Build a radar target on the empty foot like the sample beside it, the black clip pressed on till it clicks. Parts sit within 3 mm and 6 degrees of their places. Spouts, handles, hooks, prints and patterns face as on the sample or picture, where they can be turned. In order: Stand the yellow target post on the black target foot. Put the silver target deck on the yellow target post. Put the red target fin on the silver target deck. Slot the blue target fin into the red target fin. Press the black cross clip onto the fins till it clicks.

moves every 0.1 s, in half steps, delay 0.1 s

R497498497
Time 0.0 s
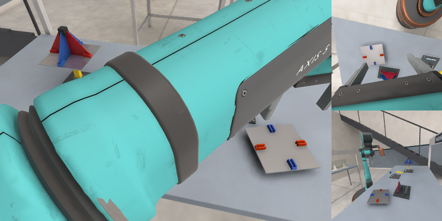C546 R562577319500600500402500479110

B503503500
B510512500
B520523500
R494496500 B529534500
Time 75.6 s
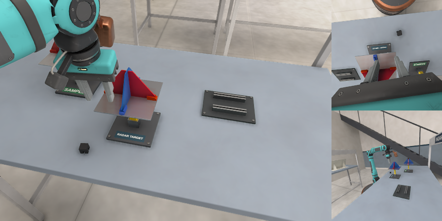C546 R460598344501599516400500506043

R436612480510494499500
R441616492508496500500
R448614496
R455606498503498500500
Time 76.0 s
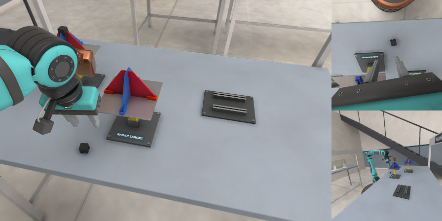C546 R449618341501598522400500502043

R465590497503496500500
R475566496
R486540497504496502500
hold
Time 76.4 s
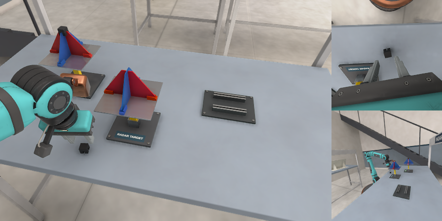C546 R444633341500597523400500500043

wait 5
R501498499
hold
hold
R501502499
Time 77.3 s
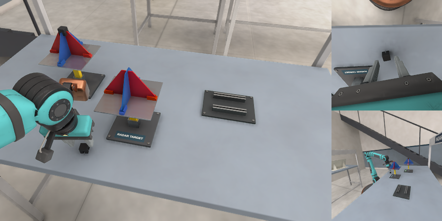C546 R443634341500597524400500500043

R500506500500502500500
R500510500
R499512499500504500500
R500512497
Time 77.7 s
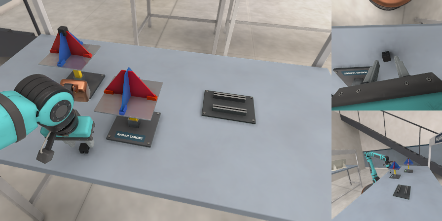C546 R443636341500597524400500501043

R500512497501504499500
R500512497
R499512499
R499512499500502500500
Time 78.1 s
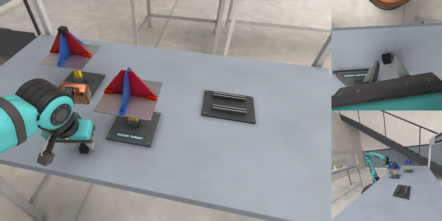C546 R443638341501597525400500502043

hold
R501504499
hold
R501498499500500500460
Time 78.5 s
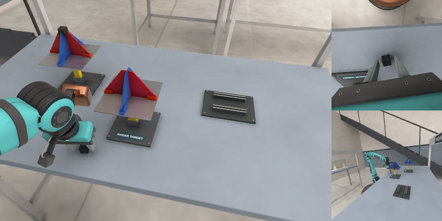C546 R443639341501597524400500503043

R500498497500500500460
R500498497500500500462
hold
hold
R500498500
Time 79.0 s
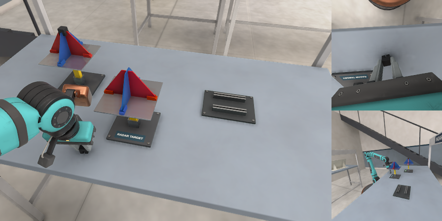C546 R443639341501597524400500503022

hold
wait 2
R500496497
R500488497
R500474497
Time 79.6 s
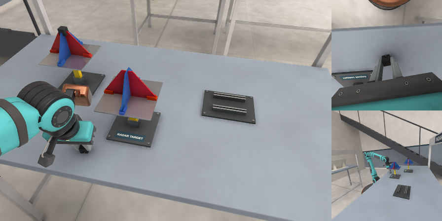C546 R443639341501597524400500503022

R500448503500502500500
R500424508503504500500
R500396521504506499500
R501378531506506500500
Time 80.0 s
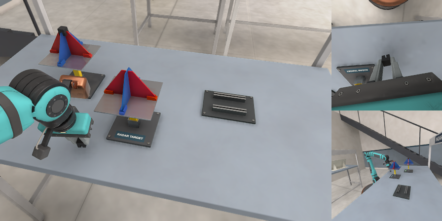C546 R443628343502597525400500505022

R509368543506506500500
R521368546506506500500
R539370543503508500500
R556374538500508500500
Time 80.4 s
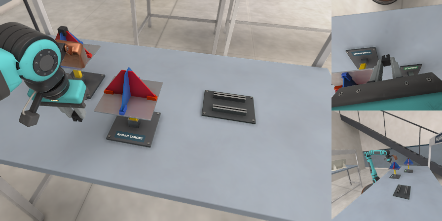C546 R446606350503596528400500509022

R574382533497508500500
R588392531494508500500
R600406533494508500500
R609422536494510500500
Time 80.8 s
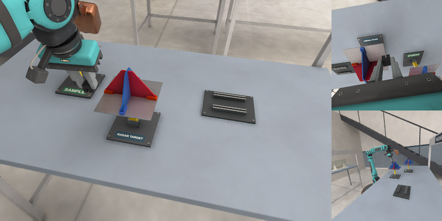C546 R459587356504597525401500513022

R604448540497510500500
R593472542497508500500
R568492536499506499500
R543504526499506499500
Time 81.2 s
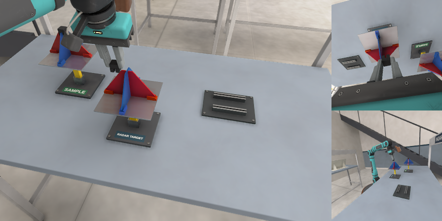C546 R475581363504597523402500518022

R519506512501504499500
hold
R500498500
hold
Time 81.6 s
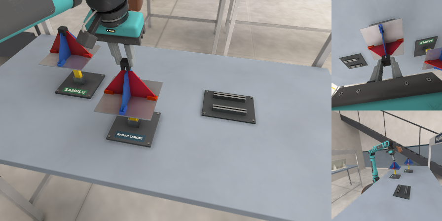C546 R478582365505597524402500520022

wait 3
R497498497
hold
hold
R497498497
R499502496501500501500
R497506494
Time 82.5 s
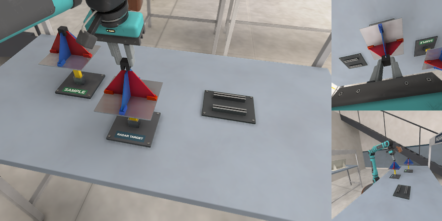C546 R478582365505597524402500520022

R499510496
R499512496
R497512497
R497512497
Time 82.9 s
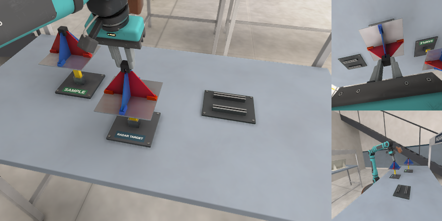C546 R478584365505597524402500520022

R497512497
R500512497
R500512497
hold
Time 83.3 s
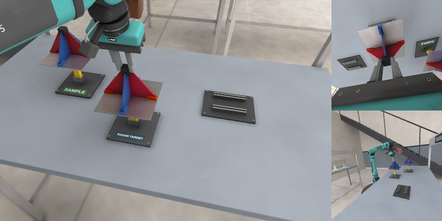C546 R478587365505597524402500520022

R497504497
hold
hold
R499502499
R499500499
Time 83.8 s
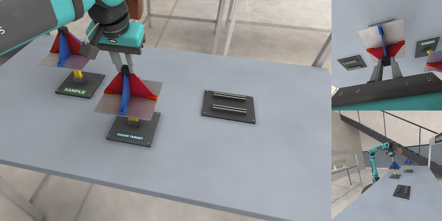C546 R478587365505597524402500520022

hold
R499498499
hold
R497498497500500500515
hold
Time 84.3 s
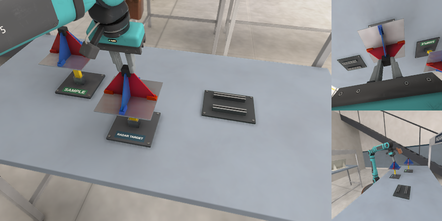C546 R478587365505597524402500520023

hold
hold
R500494497
R500484497
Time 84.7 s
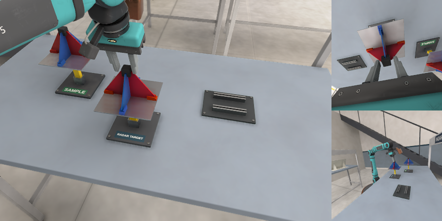C546 R478587365505597524402500520037

R499472496500500500540
R493454490500500500540
R487440477500500500531
R474426454
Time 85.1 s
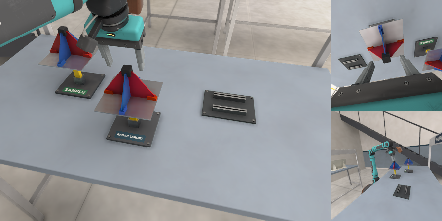C546 R477581364505597524402500520081

R462420432
R451430417
R449450414
R456476429
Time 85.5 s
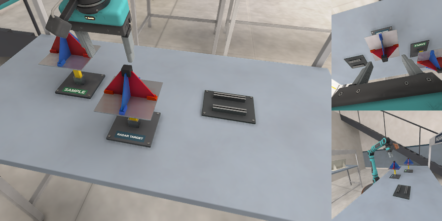C546 R470569352505597524402500520081

R470496449
R484506474
hold
hold
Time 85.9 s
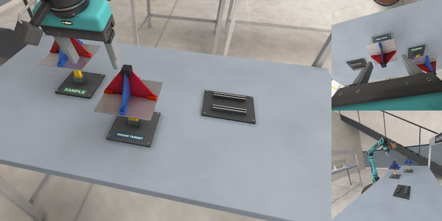C546 R466569345505597524402500520081

hold
R499498496
hold
hold
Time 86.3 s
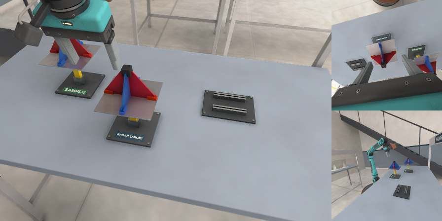C546 R466569345505597524402500520081

hold
R500498497
hold
hold
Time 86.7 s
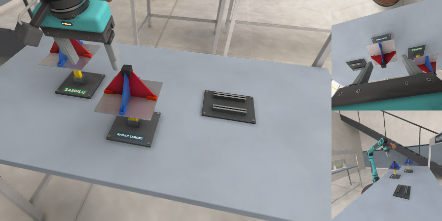C546 R466569345505597524402500520081

done
